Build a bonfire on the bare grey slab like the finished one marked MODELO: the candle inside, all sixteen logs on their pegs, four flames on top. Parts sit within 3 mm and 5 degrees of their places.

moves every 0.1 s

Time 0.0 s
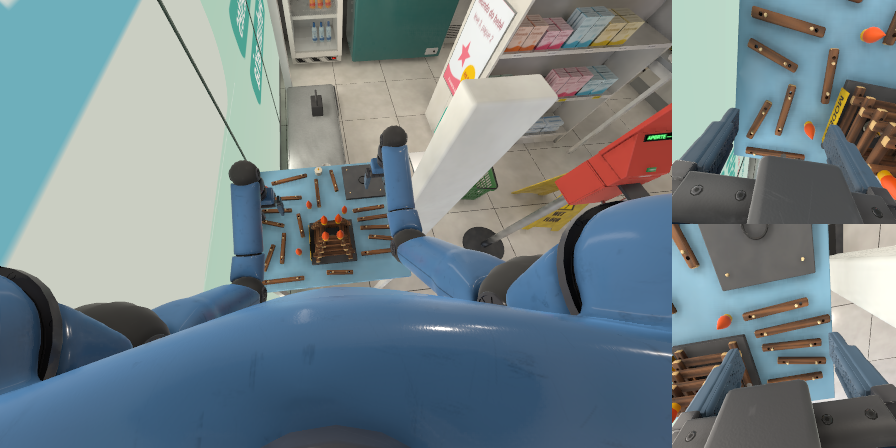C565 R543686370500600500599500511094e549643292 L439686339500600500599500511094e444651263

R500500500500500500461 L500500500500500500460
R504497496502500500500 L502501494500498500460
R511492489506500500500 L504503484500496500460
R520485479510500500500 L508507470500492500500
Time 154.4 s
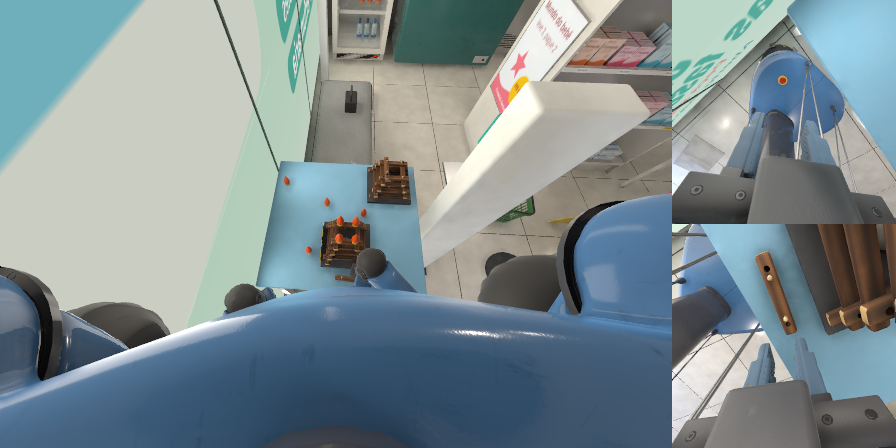C565 R522702283500600500529500596025e575648224 L446700260500600500581500559042e444635180

R477518510500487500500
R486513506500493501500
R494507502500497501500
hold
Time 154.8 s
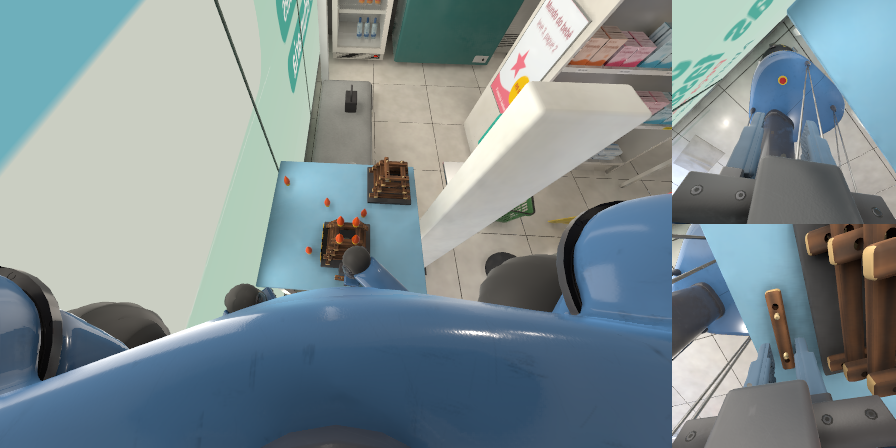C565 R515709286500600500516500599025e572651230 L446700260500600500581500559042e444635180

hold
R500500500500500500500
R499501500
R497508500
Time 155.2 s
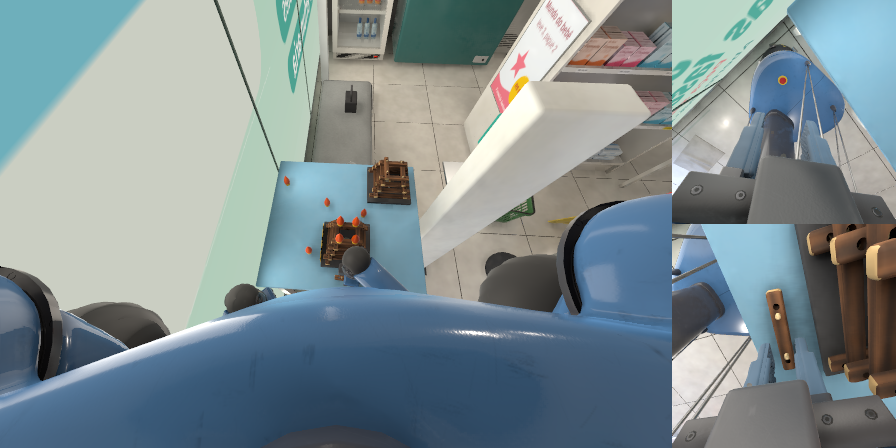C565 R514709286500600500515500599025e572651230 L446700260500600500581500559042e444635180

R496515500
R497518500
R498517500
R499511500
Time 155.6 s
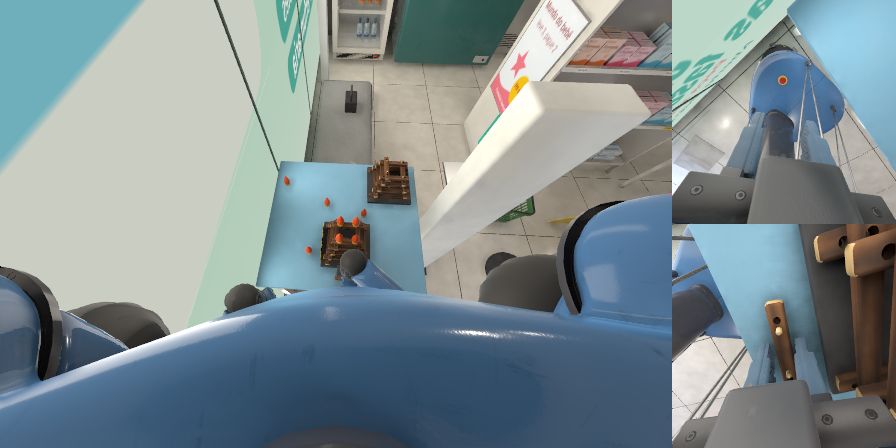C565 R513716286500600500516500599025e571651231 L446700260500600500581500559042e444635180

R500505500500500500475
hold
hold
hold
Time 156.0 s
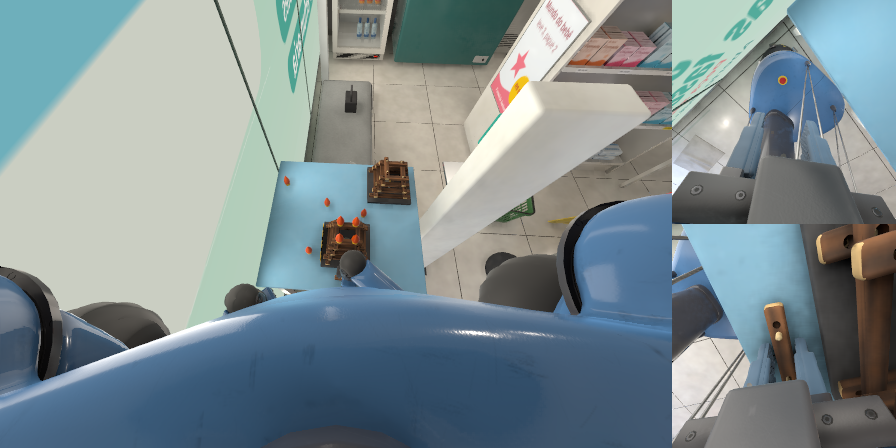C565 R513718286500600500516500599025e571651231 L446700260500600500581500559042e444635180

hold
hold
R500498500
R500489500
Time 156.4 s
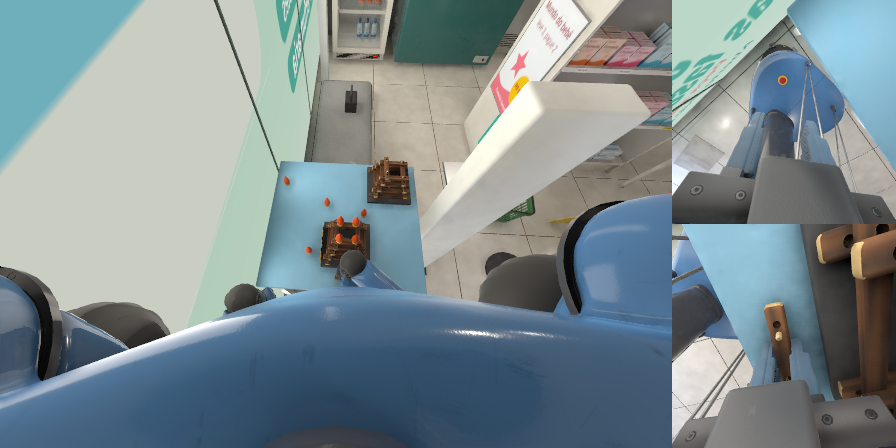C565 R513717286500600500516500599017e571651231 L446700260500600500581500559042e444635180

R502478500
R508464500500502500500
R516454501500505500500
R526452505500509500500
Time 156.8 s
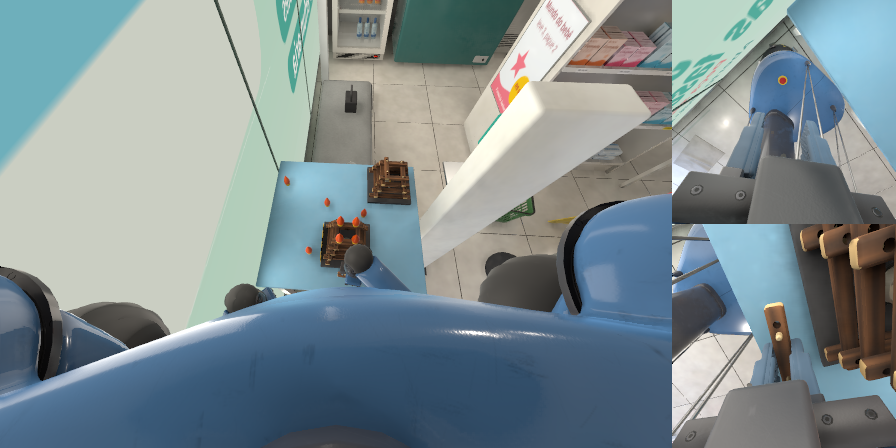C565 R517702286500600500519500598017e572650228 L446700260500600500581500559042e444635180

R534456508501512500500
R538461515505514502500
R540467523509516503500
R541475532508518502500
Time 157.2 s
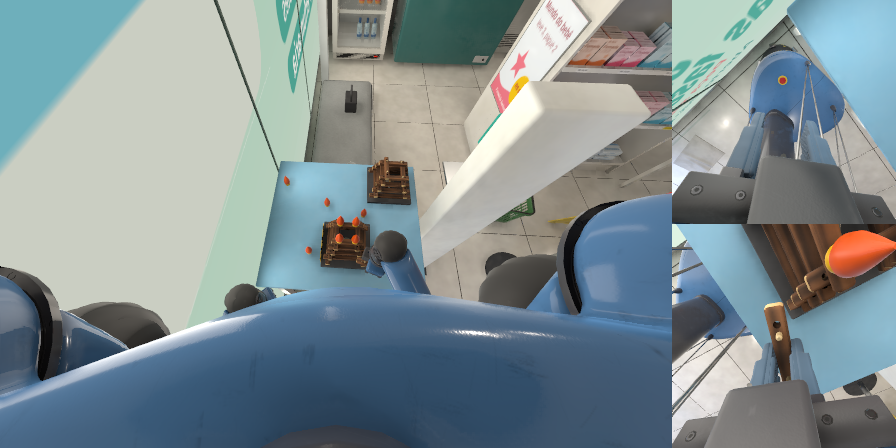C565 R533685292496600507539495592017e566648218 L446700260500600500581500559042e444635180

R540482540506519500500
R536490547506519499500
R532496552505519499500
R527499555503520500500
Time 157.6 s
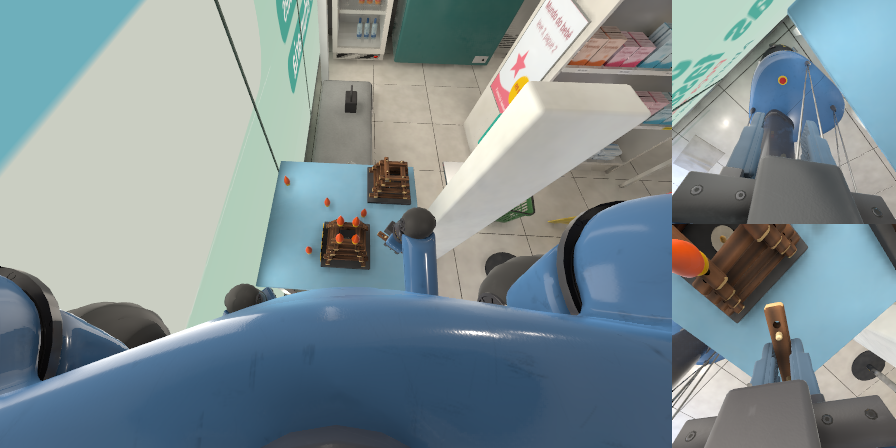C565 R549680312499599516564488576017e554652229 L446700260500600500581500559042e444635180

R523499556501520501500
R519499557501519502500
R515499557501519502500
R512499557500519502500
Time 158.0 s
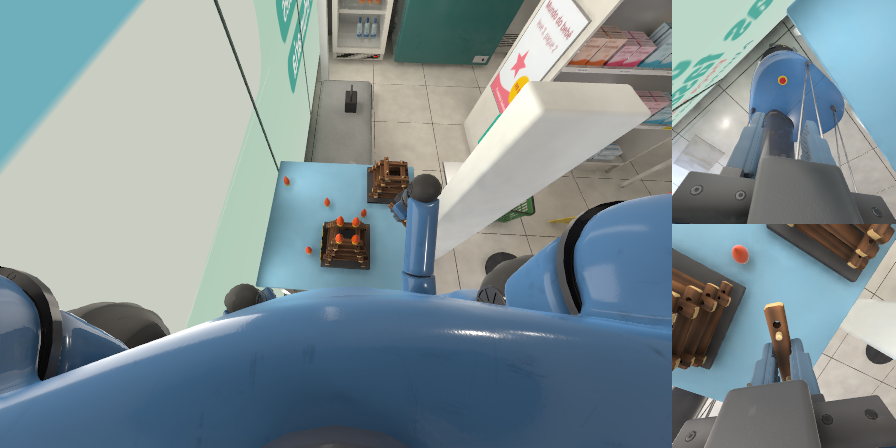C565 R557679336501599517584490554017e553654254 L446700260500600500581500559042e444635180

R510499558499519503500
R509499558497519503500
R507499557495519502500
R505499557493520502500
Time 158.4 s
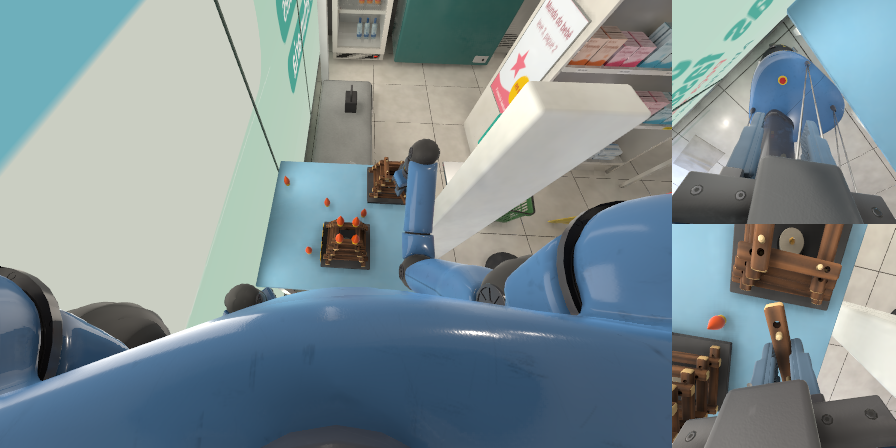C565 R561679361501599511596496528017e555649280 L446700260500600500581500559042e444635180

R504500556491519502500
R503503553493518502500
R502507547497516501500
R501507535499512500500
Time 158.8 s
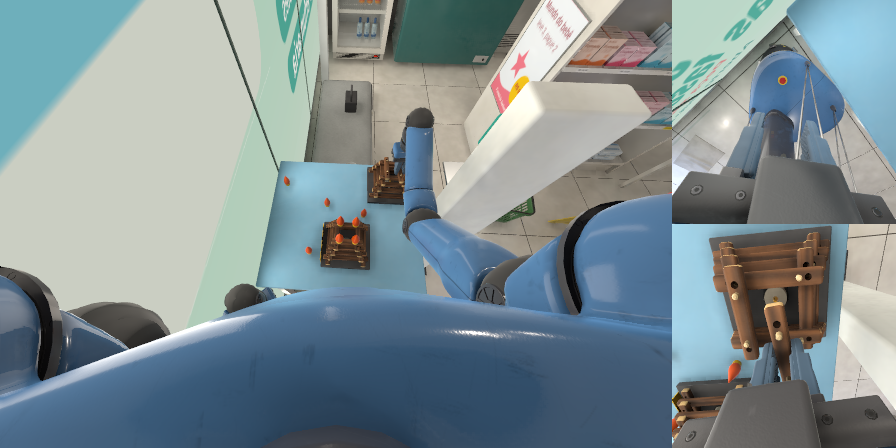C565 R563681384500600500600500501017e557634305 L446700260500600500581500559042e444634180

R501505523500508500500
R500502511
R500500503
hold
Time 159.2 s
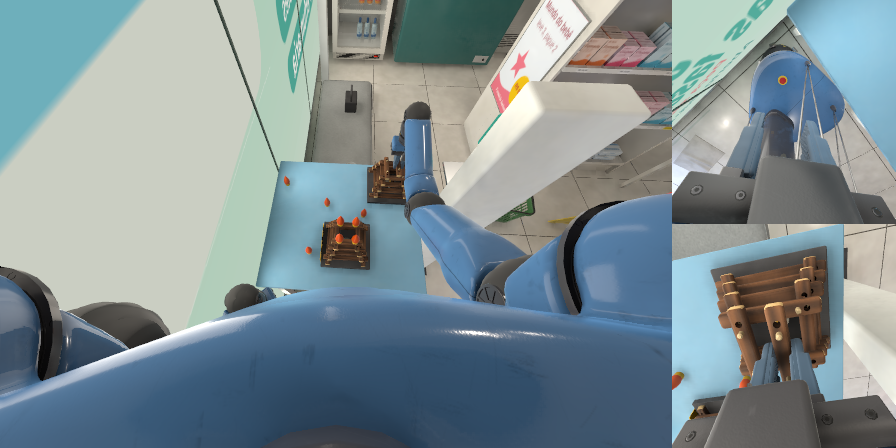C565 R563683391500600500600500494017e557629311 L446700260500600500581500559042e444635180

hold
R507501499
R513502499
R513504499
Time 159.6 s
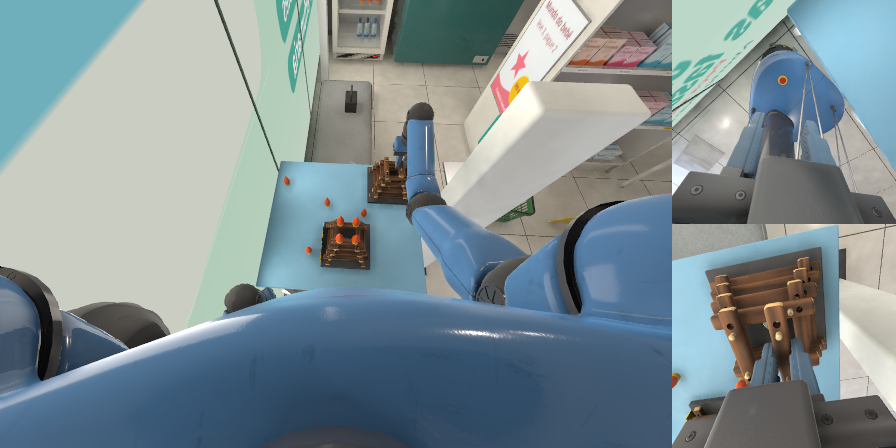C565 R566683390500600500600500494017e559629311 L446700260500600500581500559042e444635180

R509505499
R505504499
R502504500
R500505500
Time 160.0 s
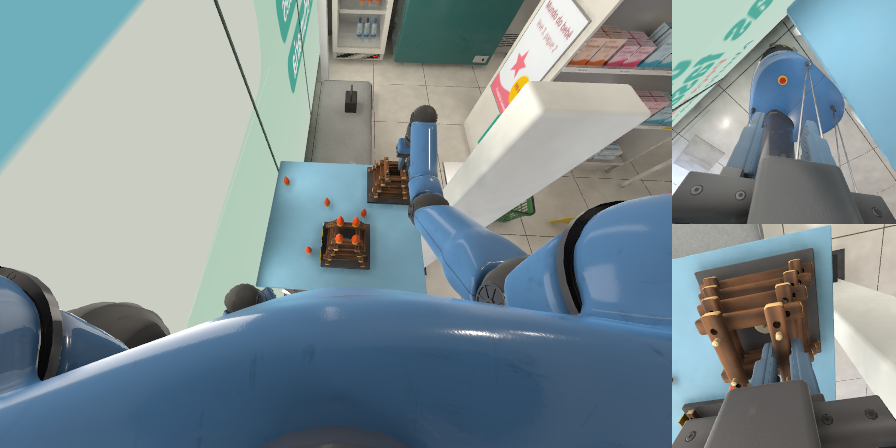C565 R568685390500600500600500494017e560629311 L446700260500600500581500559042e444635180

R500505500
R500505500
R500505500
hold
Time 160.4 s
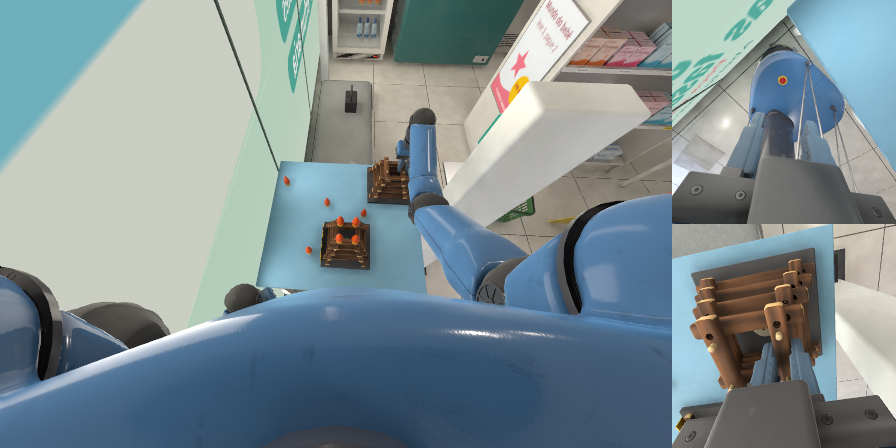C565 R568688390500600500600500494017e560629311 L446700260500600500581500559042e444635180

hold
R500500500
hold
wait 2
R500500500500500500516
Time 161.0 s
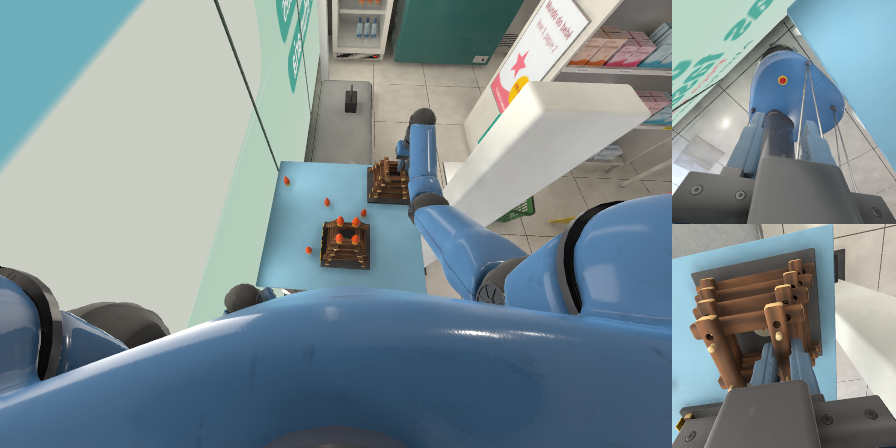C565 R568688390500600500600500494017e560629311 L446700260500600500581500559042e444635180

hold
hold
hold
hold
hold
